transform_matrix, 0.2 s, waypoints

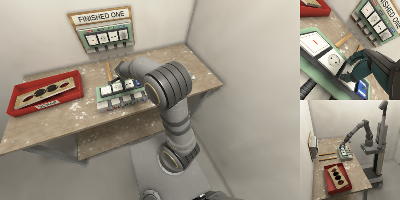R 534 118 103, 0 0 -100, 100 0 0, 39, tips 13 14 105, 21 64 105, 5 66 106. Base. Camera 7 135 642, 54 -20 -82, -34 -94 0
matrix: 0.002 1.000 0.001 0.534 1.000 -0.002 -0.001 0.118 -0.001 0.001 -1.000 0.103; gripper: 0.039; thumb: 0.013 0.014 0.105; index: 0.021 0.064 0.105; middle: 0.005 0.066 0.106
base: 0.000 0.000 0.000

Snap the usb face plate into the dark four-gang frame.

matrix: 0.003 1.000 0.000 0.533 1.000 -0.003 -0.002 0.090 -0.002 0.000 -1.000 0.096; gripper: 0.038; middle: 0.005 0.065 0.106
